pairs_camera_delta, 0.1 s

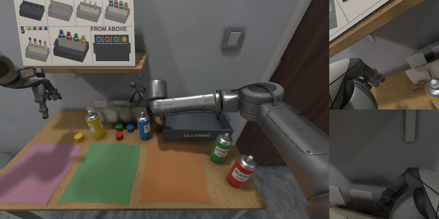R -173 -27 697, -64 61 47, -1 -62 79, 31, tips 15 27 134, 24 74 136, 6 75 136, -11 75 131. L -429 -17 508, 0 79 62, 34 58 -74, 104, tips 9 10 133, 25 -112 135, 6 -113 135, -11 -113 131. Base. Head 0 38. Camera 546, 0 -79 -62

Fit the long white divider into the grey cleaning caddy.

R: position x=-3 y=+3 z=+3 grip=+1 thumb thumb_x=+0 thumb_y=+0 thumb_z=+0 index index_x=+0 index_y=+0 index_z=+0 middle middle_x=+0 middle_y=-1 middle_z=+0 ring ring_x=+0 ring_y=-1 ring_z=+0 | L: position x=+0 y=+0 z=+0 rotation rx=+0.0 ry=-0.1 rz=+0.1 | base forward=+0 left=+0 turn_left=+0.0 | head pan=-0.1 tilt=+0.0
